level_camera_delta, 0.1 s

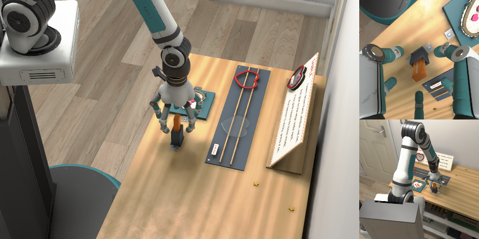R -14 1174 1188, 0 100 0, 96 0 -27, 93, tips 0 -55 147, 52 -17 147, 32 44 147, -32 44 147, -52 -17 147. Base. Camera 1273, 0 70 71, 100 1 0

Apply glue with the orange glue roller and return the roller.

R500510501500500500491t500505500i495502500m497496500r503496500l505502500
